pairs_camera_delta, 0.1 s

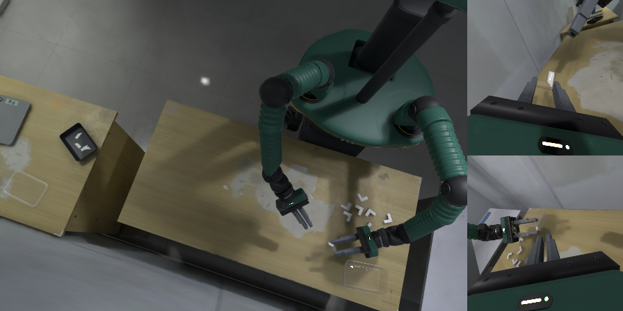R 279 260 1229, 55 76 35, -83 48 28, 9. L 398 362 1269, -94 27 21, -3 -68 73, 37. Base. Camera 2178, 1 -26 -97

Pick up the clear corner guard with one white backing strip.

R: position x=+19 y=+30 z=-4 rotation rx=+2.8 ry=+0.3 rz=-1.7 grip=+1 | L: position x=-24 y=+7 z=-13 rotation rx=-9.0 ry=-3.9 rz=+9.7 grip=-10 | base forward=+0 left=+0 turn_left=+0.0
